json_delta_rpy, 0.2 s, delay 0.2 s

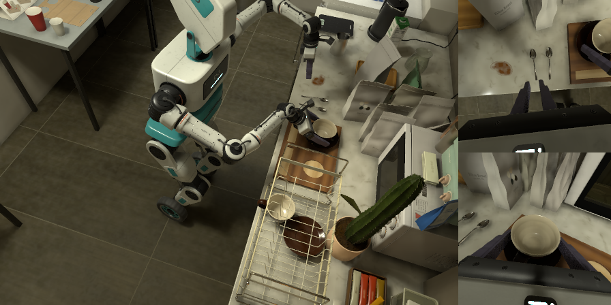R 613 170 52, 66 43 -62, 53 -84 -1, 121. L 443 394 148, 20 5 -98, 23 -97 0, 24. Base. Camera 608 -906 1238, -22 53 -82, 89 46 6

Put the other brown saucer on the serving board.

{"right": {"position": {"x": -13.7, "y": -8.5, "z": 15.6}, "rotation": {"roll": 0.5, "pitch": 0.2, "yaw": -0.5}}}
